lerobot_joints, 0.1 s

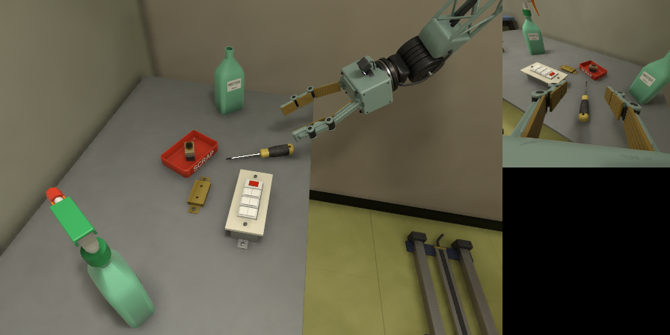R joints 47 66 93 99 56 24, 867 -499 134, 82 32 -47, 36 -93 0, 100. Torso joints 205. Base. Camera 904 151 631, 7 -67 -74, -98 -17 5
{"j1.pos": 47.3, "j2.pos": 66.1, "j3.pos": 92.6, "j4.pos": 99.1, "j5.pos": 56.2, "j6.pos": 23.9, "grip.pos": 57, "t1.pos": 204.7, "forward.pos": 0.0, "left.pos": 0.0, "turn_left.pos": 0.0}

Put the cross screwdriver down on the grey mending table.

{"j1.pos": 46.0, "j2.pos": 59.9, "j3.pos": 94.0, "j4.pos": 88.2, "j5.pos": 45.6, "j6.pos": 35.3, "grip.pos": 57, "t1.pos": 204.7, "forward.pos": 0.0, "left.pos": -0.2, "turn_left.pos": 0.0}
